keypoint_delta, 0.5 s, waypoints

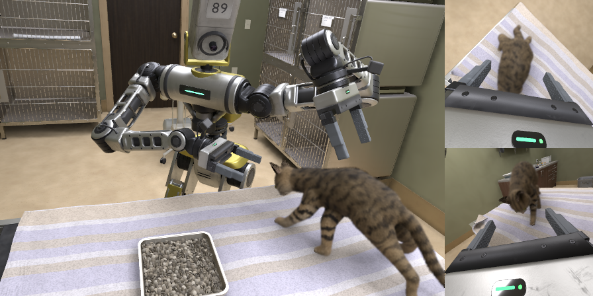R 98 408 761, 88 10 -46, -47 0 -88, 106. L 290 264 619, 41 84 -36, -66 0 -75, 110. Camera 522, 3 43 90, 100 -7 0

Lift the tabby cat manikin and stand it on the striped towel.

R500500500 L501473491536459468536458468
